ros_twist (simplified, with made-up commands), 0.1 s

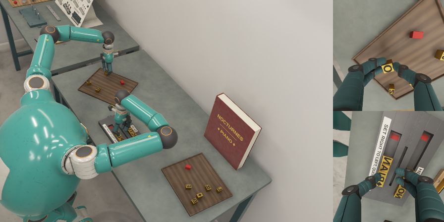R 366 -23 64, 1 0 -100, 94 35 0, 31, tips 0 -25 146, 12 23 147, -12 23 146. L 537 411 64, 0 0 -100, -21 -98 0, 16, tips 0 17 145, 12 -13 145, -12 -19 147. Base. Camera -229 -929 1336, 49 51 -71, 79 -59 12

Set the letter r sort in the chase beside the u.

right_twist: {linear: {x: 0.116, y: -0.288, z: -0.007}, angular: {x: 0.00, y: 0.01, z: 0.36}}
right_gripper: {position: 0.031}
right_thumb: {thumb_x: 0.000, thumb_y: 0.000, thumb_z: 0.000}
right_index: {index_x: 0.000, index_y: 0.000, index_z: 0.000}
right_middle: {middle_x: 0.000, middle_y: 0.000, middle_z: 0.000}
left_twist: {linear: {x: -0.111, y: -0.225, z: -0.003}, angular: {x: 0.02, y: 0.00, z: 0.88}}
left_gripper: {position: 0.001}
left_thumb: {thumb_x: 0.000, thumb_y: 0.000, thumb_z: 0.000}
left_index: {index_x: 0.000, index_y: 0.000, index_z: 0.000}
left_middle: {middle_x: 0.000, middle_y: 0.000, middle_z: 0.000}
cmd_vel: {linear: {x: 0.000, y: 0.000}, angular: {z: 0.00}}
